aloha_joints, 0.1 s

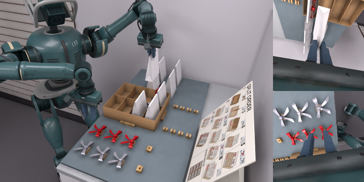R joints 112 20 -105 87 -69 84 -57, 478 -58 189, 0 1 -100, -87 -50 0, 24. L joints 145 45 -129 94 -64 113 -25, 403 337 330, -18 33 -93, -87 -49 -1, 8. Torso joints 338. Base. Camera 1148 -334 778, -66 51 -55, 61 80 1
[2.534, 0.780, -2.250, 1.643, -1.111, 1.971, -0.444, 0.07, 1.950, 0.358, -1.829, 1.526, -1.200, 1.466, -0.991, 0.22, 0.338, 0.000, 0.000, 0.000]

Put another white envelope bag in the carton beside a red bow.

[2.488, 0.773, -2.243, 1.706, -1.100, 1.908, -0.367, 0.06, 1.950, 0.358, -1.829, 1.526, -1.199, 1.466, -0.991, 0.22, 0.338, 0.000, 0.000, 0.000]
